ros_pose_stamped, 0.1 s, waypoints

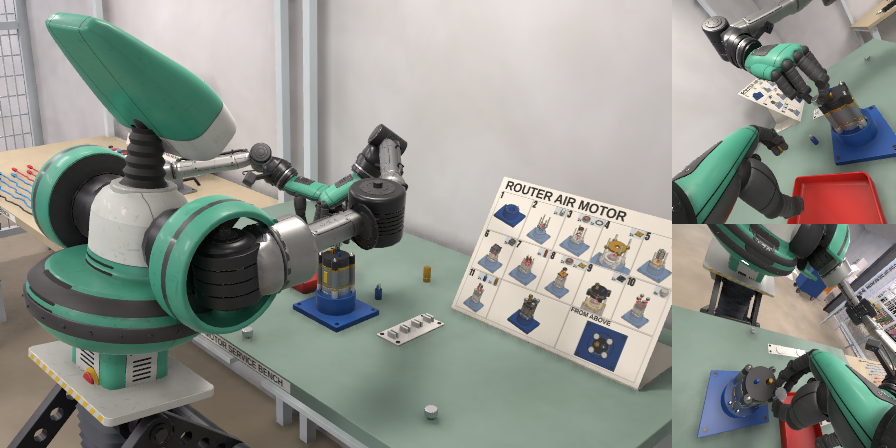R 499 28 154, 0 -1 -100, -83 55 0, 17, tips 15 31 124, 24 62 126, 6 64 125, -10 41 66, -21 39 60. L 567 144 121, 15 -31 -94, -37 86 -34, 68, tips 15 -5 125, 24 -88 125, 6 -88 125, -10 -40 66, -22 -39 60. Base. Camera -512 -1039 722, 64 68 -34, 73 -68 1
right_pose: {position: {x: 0.4986, y: 0.0276, z: 0.1542}, orientation: {x: 0.474, y: -0.881, z: 0.004, w: 0.003}}
right_gripper: {position: 0.0172}
right_thumb: {thumb_x: 0.0147, thumb_y: 0.0310, thumb_z: 0.1243}
right_index: {index_x: 0.0239, index_y: 0.0625, index_z: 0.1260}
right_middle: {middle_x: 0.0061, middle_y: 0.0639, middle_z: 0.1253}
right_ring: {ring_x: -0.0100, ring_y: 0.0408, ring_z: 0.0656}
right_little: {little_x: -0.0212, little_y: 0.0387, little_z: 0.0596}
left_pose: {position: {x: 0.5668, y: 0.1445, z: 0.1214}, orientation: {x: -0.197, y: 0.965, z: -0.170, w: 0.042}}
left_gripper: {position: 0.0680}
left_thumb: {thumb_x: 0.0146, thumb_y: -0.0052, thumb_z: 0.1246}
left_index: {index_x: 0.0242, index_y: -0.0882, index_z: 0.1254}
left_middle: {middle_x: 0.0061, middle_y: -0.0882, middle_z: 0.1255}
left_ring: {ring_x: -0.0099, ring_y: -0.0401, ring_z: 0.0659}
left_little: {little_x: -0.0216, little_y: -0.0390, little_z: 0.0598}
base: {forward: 0.0000, left: 0.0000, turn_left: 0.000}

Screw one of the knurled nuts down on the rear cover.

right_pose: {position: {x: 0.4992, y: 0.0267, z: 0.1534}, orientation: {x: 0.339, y: -0.941, z: 0.008, w: 0.002}}
right_gripper: {position: 0.0126}
right_thumb: {thumb_x: 0.0153, thumb_y: 0.0360, thumb_z: 0.1233}
right_index: {index_x: 0.0233, index_y: 0.0597, index_z: 0.1248}
right_middle: {middle_x: 0.0061, middle_y: 0.0619, middle_z: 0.1243}
right_ring: {ring_x: -0.0101, ring_y: 0.0408, ring_z: 0.0658}
right_little: {little_x: -0.0209, little_y: 0.0387, little_z: 0.0596}
left_pose: {position: {x: 0.5671, y: 0.1441, z: 0.1214}, orientation: {x: -0.203, y: 0.964, z: -0.167, w: 0.043}}
left_gripper: {position: 0.0691}
left_thumb: {thumb_x: 0.0147, thumb_y: -0.0044, thumb_z: 0.1246}
left_index: {index_x: 0.0242, index_y: -0.0883, index_z: 0.1254}
left_middle: {middle_x: 0.0061, middle_y: -0.0875, middle_z: 0.1255}
left_ring: {ring_x: -0.0099, ring_y: -0.0402, ring_z: 0.0660}
left_little: {little_x: -0.0214, little_y: -0.0390, little_z: 0.0598}
base: {forward: 0.0001, left: -0.0002, turn_left: -0.001}
